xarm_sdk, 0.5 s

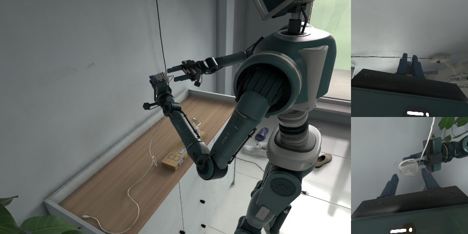R 525 -22 393, 52 85 0, -82 50 -29, 62. L 587 59 389, 81 -50 31, -26 17 95, 13. Base. Camera -104 895 809, 49 -71 -50, -84 -53 -8
right.set_servo_cartesian([524.9, -21.6, 393.0, -90.5, 72.9, -31.9])
right.set_gripper_position(480)
left.set_servo_cartesian([586.5, 59.3, 389.3, 71.9, 0.6, 58.0])
left.set_gripper_position(104)
base.move(0.0, 0.0, 0.0)

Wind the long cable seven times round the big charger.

right.set_servo_cartesian([525.0, -21.7, 393.1, -90.6, 73.0, -32.0])
right.set_gripper_position(433)
left.set_servo_cartesian([577.9, 53.1, 395.8, 71.8, 0.7, 58.0])
left.set_gripper_position(0)
